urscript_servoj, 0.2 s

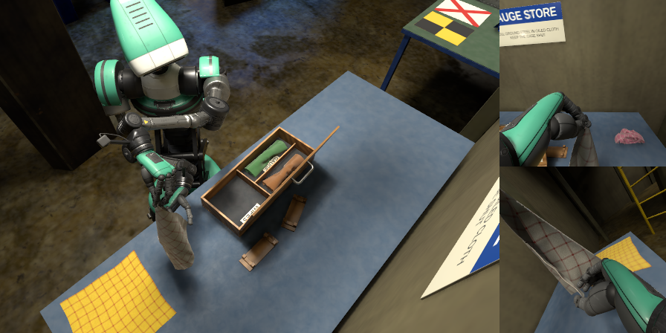R joints 43 -11 -46 85 -49 -70 141, 641 94 1029, 87 46 -20, 47 -88 0, 14, tips 15 32 125, 21 61 126, 4 61 126, -13 61 122, -28 64 109. L joints 113 3 -65 56 24 -99 101, 695 55 1292, 63 -9 -77, -45 -85 -28, 0, tips 13 -53 121, 22 -46 124, 6 -55 127, -13 -47 122, -27 -49 110. Torso joints 238. Base. Camera 1130 254 2069, -56 7 -82, 9 100 2
servoj([0.7494, -0.1900, -0.8029, 1.4751, -0.8502, -1.2269, 2.4665]) # right
rq_move(219) # right
set_thumb([0.015, 0.032, 0.125]) # right
set_index([0.021, 0.061, 0.126]) # right
set_middle([0.004, 0.061, 0.126]) # right
set_ring([-0.013, 0.061, 0.122]) # right
set_little([-0.028, 0.064, 0.109]) # right
servoj([1.9649, 0.0540, -1.1326, 0.9723, 0.4164, -1.7225, 1.7659]) # left
rq_move(255) # left
set_thumb([0.013, -0.053, 0.121]) # left
set_index([0.022, -0.046, 0.124]) # left
set_middle([0.006, -0.055, 0.127]) # left
set_ring([-0.013, -0.047, 0.122]) # left
set_little([-0.027, -0.049, 0.110]) # left
set_torso([0.238])
set_base([0.000, 0.000, 0.0000])

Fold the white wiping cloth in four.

servoj([0.7498, -0.1919, -0.8034, 1.4748, -0.8515, -1.2288, 2.4656]) # right
rq_move(244) # right
set_thumb([0.015, 0.037, 0.125]) # right
set_index([0.021, 0.055, 0.126]) # right
set_middle([0.004, 0.055, 0.126]) # right
set_ring([-0.013, 0.055, 0.122]) # right
set_little([-0.028, 0.058, 0.109]) # right
set_thumb([0.020, -0.083, 0.102]) # left
set_index([0.018, -0.026, 0.114]) # left
set_middle([0.005, -0.040, 0.119]) # left
set_little([-0.027, -0.050, 0.110]) # left
set_base([0.000, 0.000, -0.0001])
